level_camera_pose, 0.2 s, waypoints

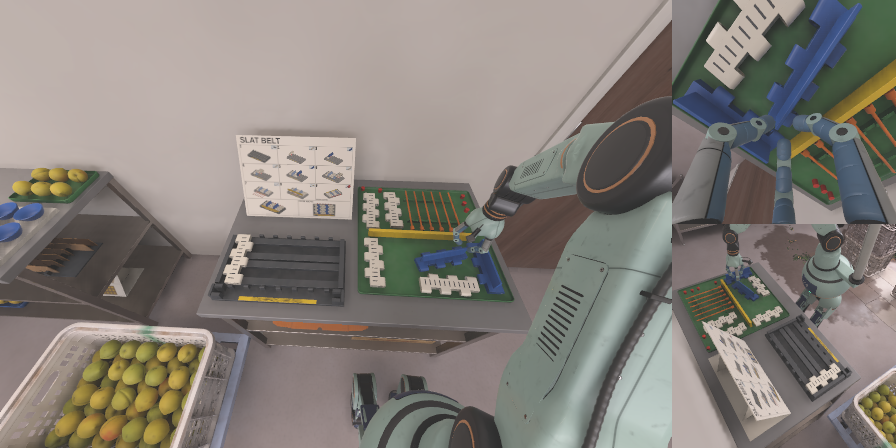R 420 607 387, 0 100 0, -20 0 98, 25, tips 0 -21 147, 18 10 146, -18 10 147. Base. Head 2 53. Camera 1498, 0 79 61, 100 0 0
R605652347500600500480500598025t500500500i500500500m500500500 B500500500 E500500

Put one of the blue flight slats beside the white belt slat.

R605657347500600500481500598026
